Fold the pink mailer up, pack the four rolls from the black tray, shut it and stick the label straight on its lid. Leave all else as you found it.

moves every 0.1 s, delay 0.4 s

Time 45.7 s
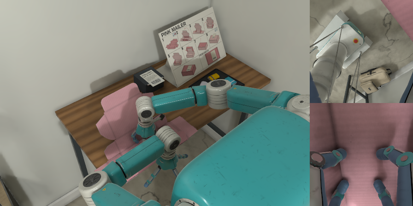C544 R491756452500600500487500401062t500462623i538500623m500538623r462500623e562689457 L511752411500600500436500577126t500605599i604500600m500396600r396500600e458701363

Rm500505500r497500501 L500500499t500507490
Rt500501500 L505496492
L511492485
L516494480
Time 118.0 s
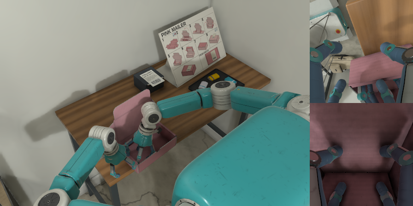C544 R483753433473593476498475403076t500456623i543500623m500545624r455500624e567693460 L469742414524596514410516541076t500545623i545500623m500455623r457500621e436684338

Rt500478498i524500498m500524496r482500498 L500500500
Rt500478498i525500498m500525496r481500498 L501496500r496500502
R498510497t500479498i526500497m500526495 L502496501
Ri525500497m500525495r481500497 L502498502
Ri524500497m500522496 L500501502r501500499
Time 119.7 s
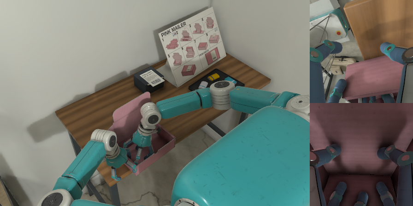C544 R482753433472593478498477403081t500453622i540500623m500547623r453500624e567693460 L469748415524596512410517541075t500545623i545500623m500456623r454500623e438687339

R503510499i520500500
Rt500494501i520500499 Lm500499500
Ri521500499m500501500 Lr503500500
Rt500493500i522500498
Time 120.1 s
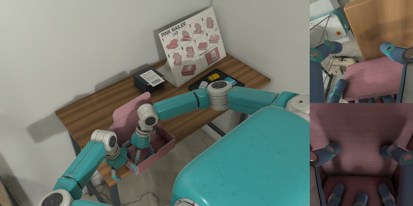C544 R481754432477596482496481402086t500451623i543500622m500550623r450500623e564691458 L469749415524596512410517540075t500545623i545500623m500456623r454500623e438688339

Ri521500498m500502500 L500500500
Ri522500498r499500499
Rt500492499 L499501500
Ri522500498
Rt500492500r498500500 Lm500499500
Ri522500498m500503499
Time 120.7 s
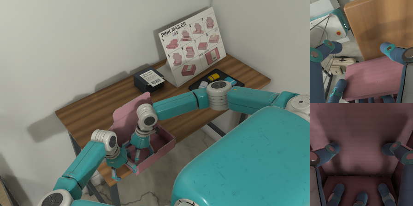C544 R481754432477596482496481402086t500451624i548500622m500550623r450500623e563691457 L469749415524596512410517540075t500545623i545500623m500456623r455500623e438688339

Rr497500500 L500499500
Ri523500498 L500491500
Rt500492500 L499480500t500498500i498500500m500501500
Rm500504500r497500500 L495470501500499499500t500490500i490500500m500510500r501500500
Rt500495500i514500500m500500501r501500500 L489466500501498498500t500488500i488500500m500512500r500500499
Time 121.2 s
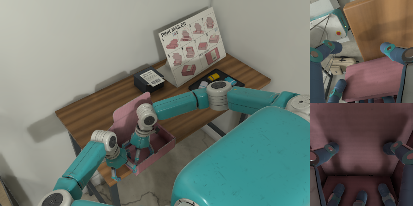C544 R481754432478596482496480402087t500450623i549500623m500550623r450500623e563691457 L469749415524596512410517541076t500545623i545500623m500455623r455500623e438688339

R507503502501500499500t500503500i499500501m500495500r505500500 L481473499503495494500t500488500i488500500m500512500r499500500
R512492507503500496500t500504500i496500500 L472483499505491490500t500497500i497500500m500503500r503500500
R518489514506500493500r505500500 L468490498506488488500t500491497i486500496m500514496r519500497
R523493517509500490500t500504500m500497500 L468491498507488487500t500496500i495500500m500505500r505500500
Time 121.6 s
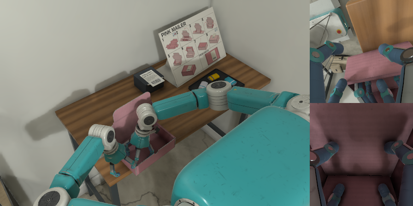C544 R481753432478596481496480402088t500449624i551500623m500550623r450500623e563691457 L468740415524596512410518540066t500539623i540500623m500460623r456500623e437684339

R524504517511500488500i495500500e500488504 L469493502507488487500r509500501
R520511515510500489500t500503499i496500500m500499500 L470495508507488488500m500499502
R512516510507500492500t500507499i489500499m500489499r511500499 L475497517506490490500
R505518504t500501500i499500500m500499500r501500500 L482499526504493492500r506500499
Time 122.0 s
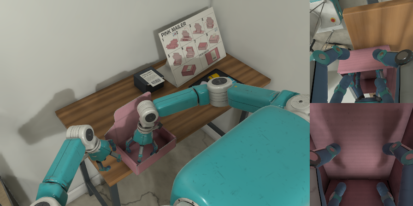C544 R487751436486598488495487401080t500452624i548500623m500545623r455500623e564688460 L456733414535590524409528529044t500529622i528500622m500472622r464500622e434682331

R502513500m500502500r498500500 L501499529503496496500t500491497i487500495m500514495r514500495e506503524
L521500527501498499500t500500501i499500500m500500499r502500500e505501521
R502511500m500505501r495500501 L526500512t500502501i502500501r500500501
Ri504500502m500506501r494500501 L520500493m500494502r496500502
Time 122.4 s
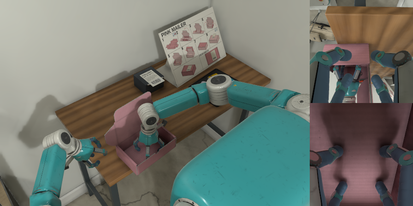C544 R494756442500600500494500400069t500458623i541500622m500540623r460500623e563686460 L444731420545581538411542518042t500528623i528500623m500472623r468500624e434685327

Rt500497501m500507501r493500501 L514500483
Ri505500502m500508501 L516500485
Rr492500501 L520499491
Rt500496500i506500502m500509501r492500501 L523499496
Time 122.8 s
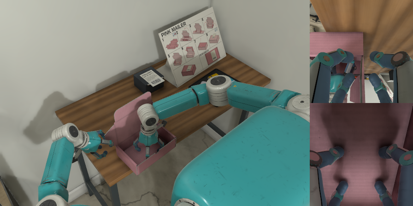C544 R494756442500600501494501400069t500458623i541500622m500540622r460500622e563686459 L452731428546579540411543516039t500527623i526500623m500474622r473500623e436687335

Rr491500501 L524499501r501500500
Ri507500502 L523499507
Rt500497501m500509502r491500502 L521499512
Rr490500502 L518499516
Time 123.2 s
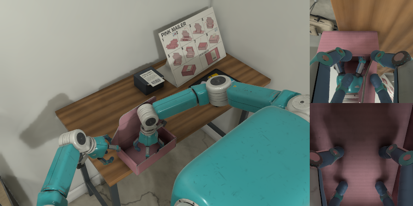C544 R494756442500600501494501400070t500458623i542500622m500541622r459500622e562686459 L459731422545579541411543516042t500528623i528500623m500473623r472500623e435687328

Ri508500502 L513499519
Rr490500501 L508499522r496500501e505497520
Rt500499500i509500502 L502499522r495500501e506497521
L497498522e507499520
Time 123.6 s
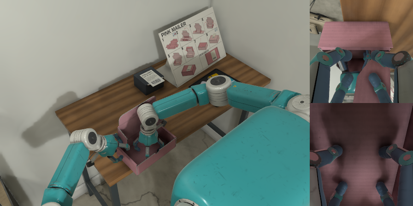C544 R494756442500600500494500400075t500455623i542500623m500543623r458500623e562686459 L467731425546579541411543516042t500528623i528500623m500473623r475500623e436688331

Ri510500502 L495499520r494500501e507501519
L493500517r494500501e506500515
Rt500500499m500507500 L494501511e504500511
Rt500501499i511500501 Lr495500501e501499504
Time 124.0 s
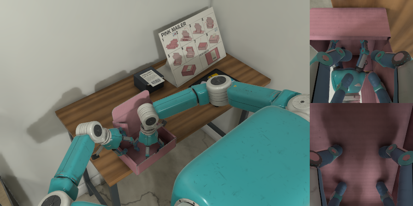C544 R494756442500600500494500400076t500455624i542500623m500544624r455500624e563686459 L470731433546579541411543516042t500528623i528500623m500473623r475500623e438688339

L498500502
Rt500501500i512500501m500504500r494500500
Lr495500501
Ri512500501m500501500
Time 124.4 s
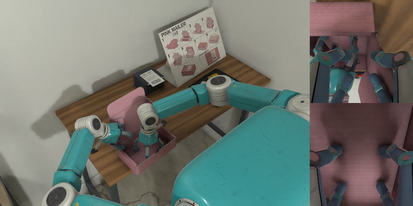C544 R494756442500600500494500400077t500455623i542500623m500545624r455500623e562686459 L468731439546579540411543516042t500528623i528500623m500473623r473500623e440688345

Ri513500501
Rm500500501 Lr495500501
Rm500499500r495500500
Ri514500501m500498500r495500501
hold
Ri515500501m500497500r496500501
Rm500496500 L500499501r495500501
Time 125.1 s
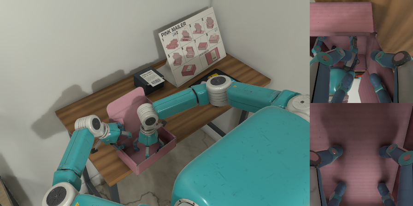C544 R494756442500600500494500400079t500456623i542500623m500548623r455500623e562686459 L468731439546579540411543517042t500528623i528500623m500473623r473500623e440688345

Rr496500501 L504499489
Ri515500501m500495500r496500501 L509499471r495500500
Ri515500501r496500501 L508499459
Rm500496500 L504499457
R502504501503500503500i515500501m500495500r496500501 L495499458r501500500
R500494504507500506500 L485500461t500502500i502500500m500498500
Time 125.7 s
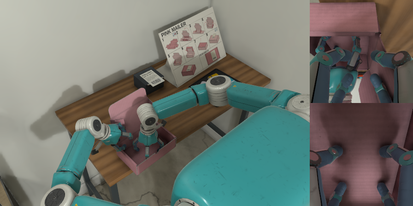C544 R494756442500600500494500400077t500456623i543500623m500546623r455500623e562686459 L469731435546579541411543517042t500528623i528500623m500473623r470500624e440688344

R495490510513500511500i515500501r500500501 L480502471497500502500t500504500i504500500m500496500r500500499
R489492513517500516500i504500500m500501500r503500499 L481505486495500506500r499500500
R484495517516500515500i491500499m500502500r504500499 L481508496493500508500r499500500
R482498519511500511500i488500499 L482510498492500508500e498489510
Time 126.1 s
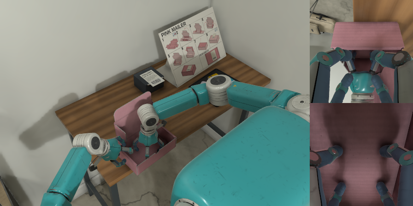C544 R494756442498600503494503400074t500456623i546500623m500543623r453500624e563686459 L469731417546579541411543516042t500528623i528500623m500473623r468500624e435688327

R479500522507500507500i486500499m500502500 L487507499494500506500e499492508
R478500522i490500500 L494502499
R478499522
R478498522t500498500i499500500m500503500r498500500
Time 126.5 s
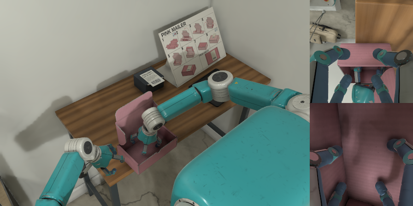C544 R488753449479595524492523403073t500456623i553500623m500542623r456500623e564683462 L460734412539586535408537513049t500532623i531500623m500469623r468500623e433685321

R490486511499500500500t500495500i507500500m500506500r495500500
R508468493497500498500m500506500
R520458482496500497500m500504500
R525459477496500496500m500501500e514476519
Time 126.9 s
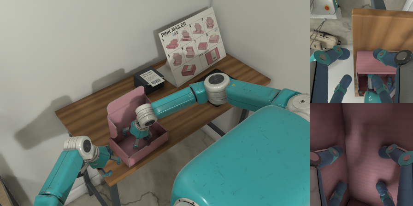C544 R479753459476593528491527404074t500456623i541500623m500543623r456500623e561683458 L458736411535588531406533511050t500532623i532500623m500469623r468500623e433683323

R531466480496500496500
R537472485496500496500
R541479500496500496500
R541485517496500496500
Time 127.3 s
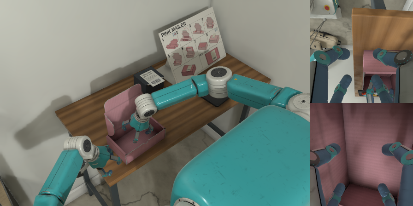C544 R482740456478595524491523403084t500452623i547500623m500549623r452500623e562678461 L458736411535588531406533511050t500532623i532500623m500469623r468500623e433683323

R540489528495500496500
R540490532495500496500
R540491532496500496500
R539490531496500496500t500499500i502500500m500501500r498500500
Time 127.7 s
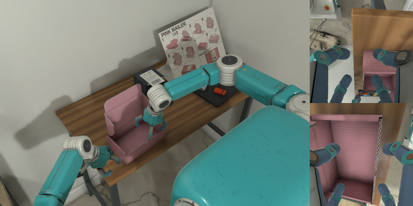C544 R497730454483597519493518402084t500451623i548500623m500549623r452500623e571670470 L458736411535588531406533511050t500532623i532500623m500469623r468500623e433683323

R545489531496509497500t500490500i510500500m500510500r490500500e544488513
R552487530497521499500t500489500i511500500m500511500r489500500
R557486531497528499500i509500500
R559486530497530500500
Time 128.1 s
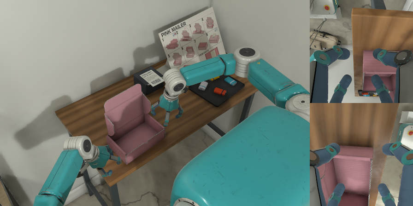C544 R515726467489599513493512401084t500451623i548500623m500549623r452500623e588668479 L458736411535588531406533511050t500532623i532500623m500469623r468500623e433683323

R558487530497530500500
R558487531497530500500
R558486531496530500500
R558486530496530500500
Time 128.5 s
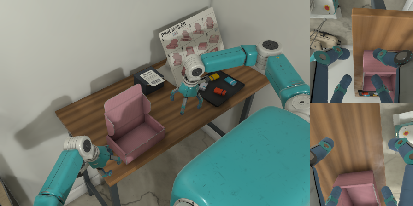C544 R537721481494599510463507407105t500441623i558500623m500559623r441500623e609663484 L458736411535588531406533511050t500532623i532500623m500469623r468500623e433683323

R558486531497530499500
R557486531497529499500e538482483
R558486531497530500500
R558487531497530500500
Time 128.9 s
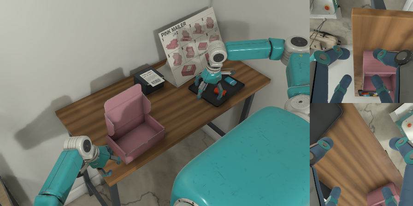C544 R562715494497600507426503432106t500440623i559500623m500559623r441500623e633658482 L458736411535588531406533511050t500532623i532500623m500469623r468500623e433683323

R558487531497530500500
R557487531497529500500
R540490522498520500500
R518495509500509500500
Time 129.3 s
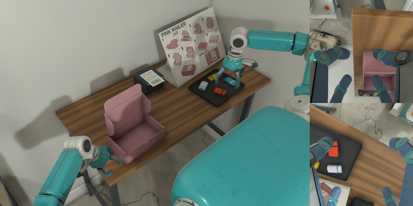C544 R587710508499600504404501471106t500440623i559500623m500559623r441500623e651651474 L458736411535588531406533511050t500532623i532500623m500469623r468500623e433683323

hold
hold
hold
hold
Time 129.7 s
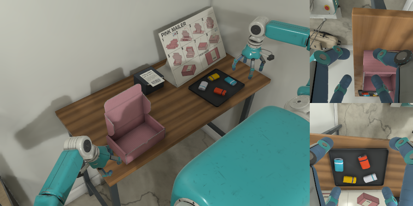C544 R607706519500600500400500505106t500440623i559500623m500559623r441500623e659647468 L458736411535588531406533511050t500532623i532500623m500469623r468500623e433683323

hold
R501498498 L501498499
R501498498
hold
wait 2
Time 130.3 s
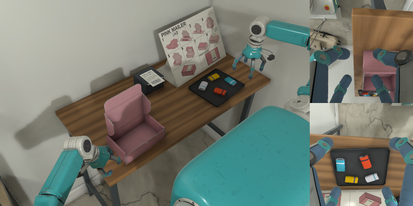C544 R607706519500600501400500506106t500440623i559500623m500559623r441500623e660647468 L458736411535588531406533511050t500532623i532500623m500469623r468500623e433683323

B506500502
B520500507
B535500514
B544501519
B547501521
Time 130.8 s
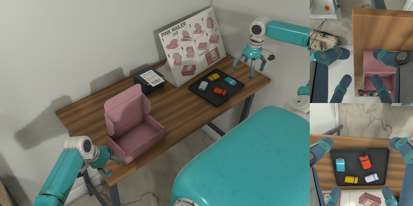C544 R607706518500600501400500506106t500440623i559500623m500559623r441500623e660647468 L458735411535588531406533511050t500532623i532500623m500469623r468500623e433683323

B541501517
R504496497500500500500 B529502508
R503497497 B513502500
hold
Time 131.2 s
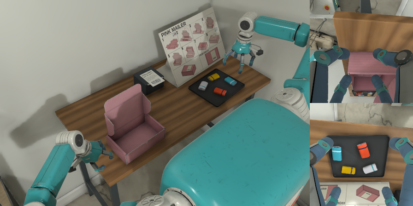C544 R593706530500600501400500503106t500440623i559500623m500559623r441500623e648647481 L447735418534588532406533509050t500532623i532500623m500469623r468500623e425683329

hold
hold
hold
hold
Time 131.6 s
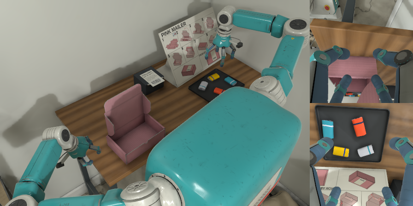C544 R578706540500600500400500499106t500440623i559500623m500559623r441500623e635647493 L437736423533588533406534505050t500532623i532500623m500469623r468500623e419683332

hold
hold
hold
hold
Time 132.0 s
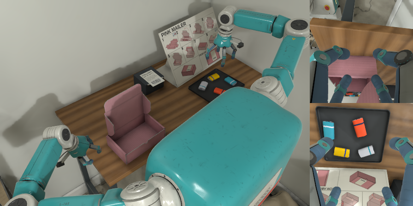C544 R579706540500600500400500499106t500440623i559500623m500559623r441500623e635647493 L437736424533588533406534505050t500532623i532500623m500469623r468500623e418683333

R503512498500514500500t500508500i495500500m500495500r505500500 L514498491500501500500 B500500500
R504525496500529500500i489500500m500489500r511500500 L528498482500502500500
R505531495499535500500i495500500m500495500r505500500 L534499478500502500500
R504530496500534500500t500501500i495500500m500495500r505500500 L532499478500502500500
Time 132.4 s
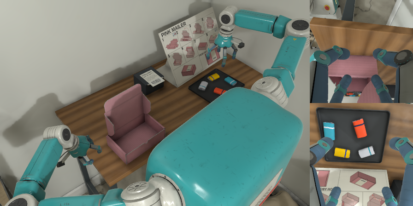C544 R580706540500600500400500499106t500440623i559500623m500559623r441500623e635647493 L437736424533588533406533505050t500532623i532500623m500469623r468500623e418683334

R504530496500534500500i497500500m500497500r503500500 L532498478500503500500
R505531495499535500500t500501500 L531498480500503500500
R505531495499535500500t500503500 L520499487
R504530496500534500500t500501500i497500500m500497500r503500500
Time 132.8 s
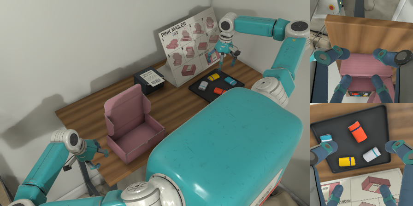C544 R581715539500600500405500533091t500448623i552500623m500552623r448500623e636648493 L447735418534588533406533507050t500532623i532500623m500469623r468500623e418683329

R504530496500535500500t500507500i487500499m500487499r512500499 L501499499
R504528496500533500500t500502500i496500500m500496500r504500500
R503517498500520500500i503500500m500502500r498500500
R502505499500508500500
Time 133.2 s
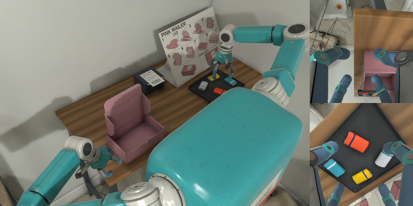C544 R583728537500600500433501575088t500449623i550500623m500550623r450500623e636652494 L458735410534588532406533510050t500532623i532500623m500469623r468500623e419683324

hold
Ri502500500
R501501499t500504500i495500500m500495500r505500500
R503512498t500505500r505500500
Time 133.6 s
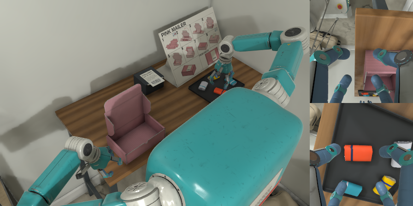C544 R584740536500600500471500596079t500452623i544500623m500544623r456500623e636656495 L459735410535588531406533510050t500532623i532500623m500469623r468500623e419683324

R505525498t500505500i495500500
R504528498t500504500i495500500m500495500r505500500e495511504
R503526498t500502500i499500500m500499500r501500500e496510503
R501520499e495508503
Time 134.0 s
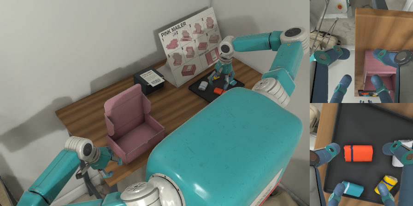C544 R584740536500600500472500596082t500452623i548500623m500547623r453500623e636656495 L459735410535588531406533510050t500532623i532500623m500469623r468500623e419683324

R502517500e496509503
R500508500
R500502499
Rt500508500i492500500m500492500r508500500
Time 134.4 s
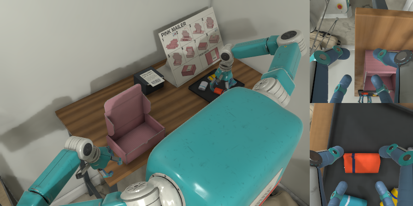C544 R586751535500600500472500596071t500458623i542500623m500542623r458500623e634660496 L459735410535588531406533510050t500532623i532500623m500469623r468500623e419683324

Rt500512500i488500500m500488500r512500500
Rt500512500i488500500m500488500 L500499500
Rt500512500i488500500m500488500r512500500
Rt500505500i491500500m500495500r505500500
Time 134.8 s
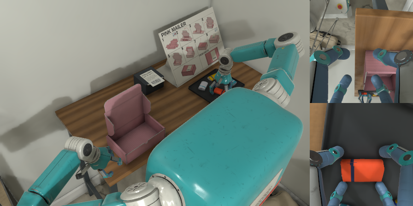C544 R586756535501600500472500596071t500458623i543500623m500542623r458500623e633663497 L459735410535588531406533510050t500532623i532500623m500469623r468500623e419683324

Rt500504498i494500498m500494498r505500499
Rt500508496i488500495m500487495r512500496
Rt500512495i483500493m500482493r517500494
Ri484500495m500484495
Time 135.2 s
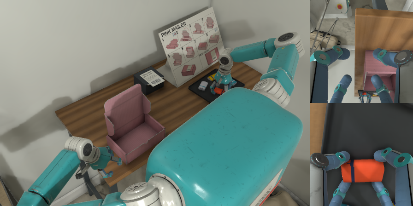C544 R586756535500600500472500596051t500469624i533500623m500533623r466500623e633662497 L458735410535588531406533510050t500532623i532500623m500469623r468500623e419683324

Rr515500496
Rt500510497
hold
hold
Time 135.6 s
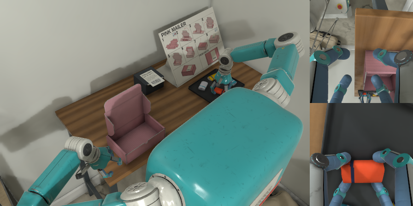C544 R586756535501600500472500596047t500470623i531500622m500531622r468500622e633663497 L458735410535588531406533510050t500532623i532500623m500469623r468500623e419683324

R501484499
R500465499
R498446498
R494439493500499500500
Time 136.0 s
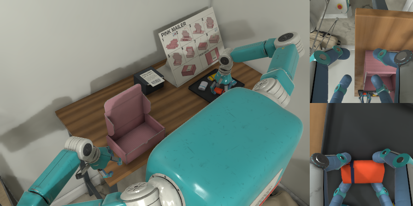C544 R586756535500600500472500596047t500471622i531500622m500531622r468500622e633663497 L458735410535588531406533510050t500532623i532500623m500469623r468500623e419683324

R478455479501492500500
R460478465502484500500
R450493457504479501500
R449499456504477501500
